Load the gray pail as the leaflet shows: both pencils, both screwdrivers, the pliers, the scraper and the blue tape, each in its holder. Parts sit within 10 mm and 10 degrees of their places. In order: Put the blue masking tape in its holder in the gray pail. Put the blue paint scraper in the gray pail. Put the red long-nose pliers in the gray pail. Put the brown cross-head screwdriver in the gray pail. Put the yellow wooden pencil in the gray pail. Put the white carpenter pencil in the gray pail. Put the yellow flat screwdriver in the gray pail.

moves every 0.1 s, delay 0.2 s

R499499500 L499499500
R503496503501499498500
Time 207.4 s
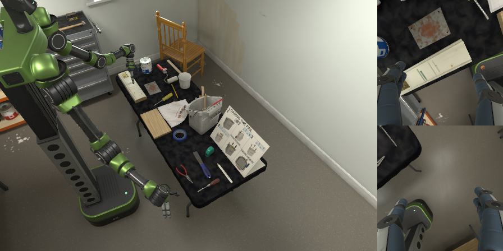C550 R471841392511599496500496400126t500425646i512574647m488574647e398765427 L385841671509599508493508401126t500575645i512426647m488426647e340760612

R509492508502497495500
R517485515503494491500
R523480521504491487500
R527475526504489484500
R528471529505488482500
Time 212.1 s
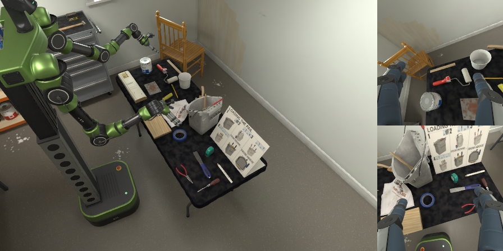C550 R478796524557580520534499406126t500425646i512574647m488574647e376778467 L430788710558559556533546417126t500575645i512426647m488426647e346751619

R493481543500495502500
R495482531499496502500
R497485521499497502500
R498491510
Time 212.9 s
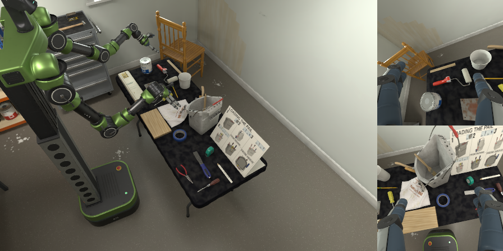C550 R475787546552582523540500408126t500425646i512574647m488574647e384775476 L430788709558559556533546417126t500575645i512426647m488426647e346752619

hold
R499499498 L499497497
hold
hold
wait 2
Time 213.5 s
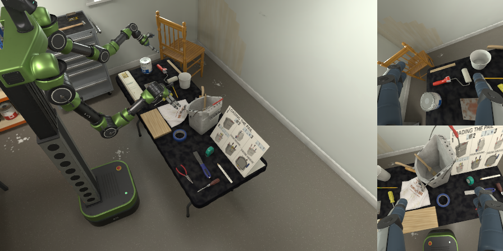C550 R474787546552582523540500408126t500425646i512574647m488574647e384775476 L429788709558559556533546417126t500575645i512426647m488426647e346752618

R500501498 L499500498
R500505498e502504501 L499504498e501503501
R500509498e502509501 L499509498e501509501
R499514498e502515501 L499514498e501514501
R499518498e502520501 L500517499e501518501
R499523499e502523501 L500522499e501522501
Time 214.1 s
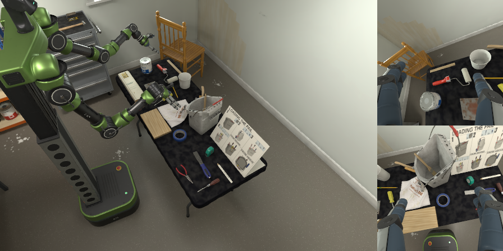C550 R475790546552582523540500408126t500425646i512574647m488574647e384778476 L429790709558559556533546417126t500575645i512426647m488426647e346755618

R499528499e501526501 L500526499e501524501
R500531499e500526500 L499530498e501525501
R500529498e500526500 L499528498e501524501
R499528498e501525500 L499527498e501524501
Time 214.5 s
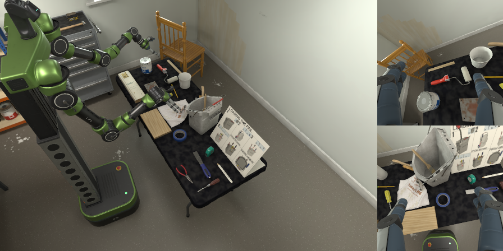C550 R475798546552582523540500408126t500425646i512574647m488574647e383786476 L429799709558559556533546417126t500575645i512426647m488426647e346763618

R499526498e501525501 L499525498e501524501
R499524499e502525501 L499524498e501524501
R500524499e502525502 L499524498e501524501
R500525499e502525501 L499524499e501524501
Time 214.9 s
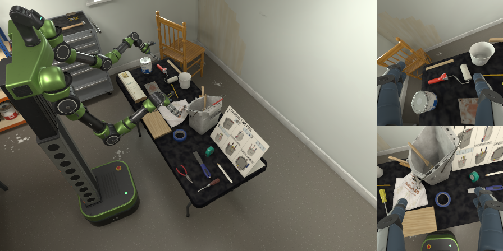C550 R475808546552582523540500408126t500425646i512574647m488574647e383795475 L429809709558559556533546417126t500575645i512426647m488426647e346772618

R499525498e502525501 L499524499e501524501
R499526498e501525501 L499525499e501524501
R499524498e502525501 L500524498e501524501
R500524499e502525501 L500523498e501524501
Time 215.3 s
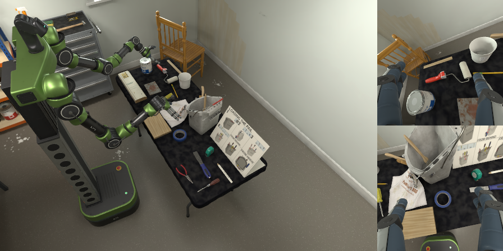C550 R475817546552582523540500408126t500425646i512574647m488574647e383804475 L429818709558559556533546417126t500575645i512426647m488426647e346781618

R500525499e502525501 L500524498e501524501
R499525499e502525501 L499524499e501524501
R499525499e501525501 L499524499e501524501
R499524499e502525501 L499523499e501524501
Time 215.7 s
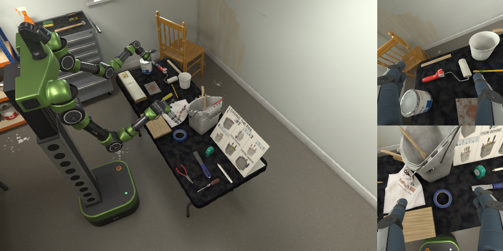C550 R475826546552582523540500408126t500425646i512574647m488574647e383813475 L429827709558559556533546417126t500575645i512426647m488426647e346790618

R499525499e502525501 L499524498e501524501
R499525498e502525501 L499524498e501524501
R500524498e502525501 L500523498e501524501
R500525498e502525501 L500524499e501524501
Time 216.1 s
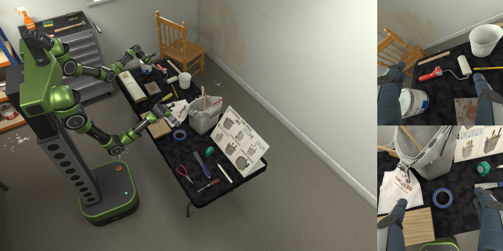C550 R475835546552582523540500408126t500425646i512574647m488574647e383822475 L429835709558559556533546417126t500575645i512426647m488426647e346799618

R500525499e502525501 L500524499e501524501
R499526499e501525501 L499525499e501524501
R499525499e501525501 L499524499e501524501
R499524499e501525501 L499524498e501524501
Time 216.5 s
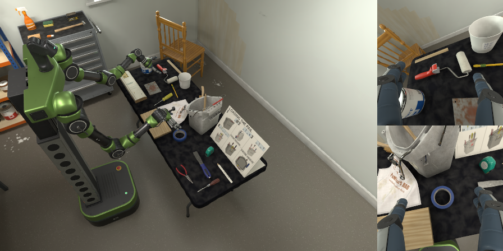C550 R475843546552582523540500408126t500425646i512574647m488574647e383831476 L429844709558559556533546417126t500575645i512426647m488426647e346807618

R499525499e502525501 L499524498e501524501
R500525499e502525501 L500524498e501524501
R500525499e501525501 L500524499e501524501
R500524498e502525501 L500524499e501524501
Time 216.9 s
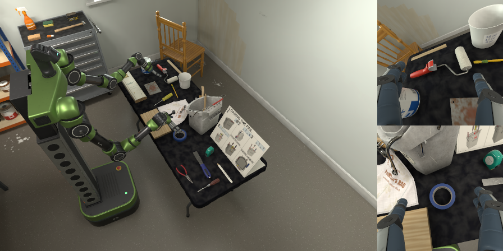C550 R475852546552582523540500408126t500425646i512574647m488574647e383840475 L429853709558559556533546417126t500575645i512426647m488426647e346816618

R499524498e501525501 L499524499e501525501
R499523498e502525501 L499522499e501525501
R499521499e503525502 L499519498e501525501
R500516499e503521502 L499515499e501521501
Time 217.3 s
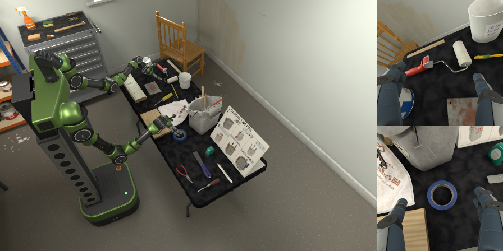C550 R475861546552582523540500408126t500425646i512574647m488574647e383849475 L429862709558559556533546417126t500575645i512426647m488426647e346825618

R500511499e503515502 L500510499e501515501
L500505499
R499502499
hold
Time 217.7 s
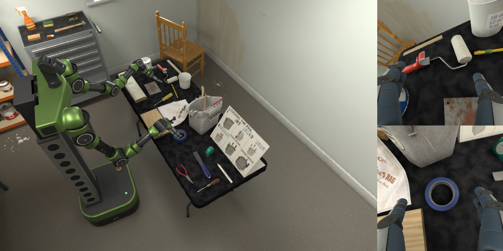C550 R475867546552582523540500408126t500425646i512574647m488574647e384855476 L429867709558559556533546417126t500575645i512426647m488426647e346832618

hold
hold
R504508500
R509516502
R514524503499499500500
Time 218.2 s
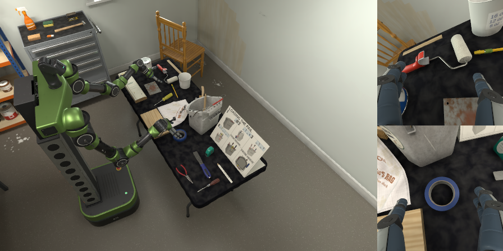C550 R475867546552582523540500408126t500425646i512574647m488574647e384855476 L429868709558559556533546417126t500575645i512426647m488426647e346832618

R516528503
R513529502
R508528501500500499500
R503523500
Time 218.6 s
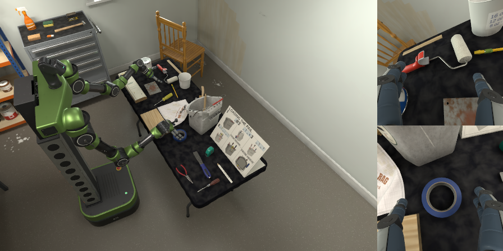C550 R479875547552582523541500409126t500425646i512574647m488574647e386854477 L429868709558559556533546417126t500575645i512426647m488426647e346832618

R500518499
R500514499
R500511499
hold
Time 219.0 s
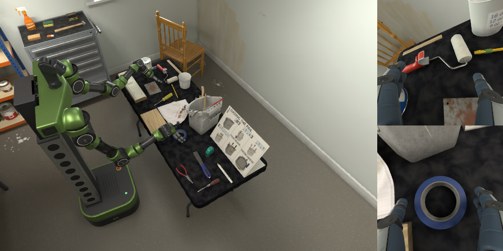C550 R481883547553582523541499409126t500425646i512574647m488574647e385854476 L429868709558559556533546417126t500575645i512426647m488426647e346832618

hold
hold
hold
R499499499501500500500t500505500i500495500m500495500
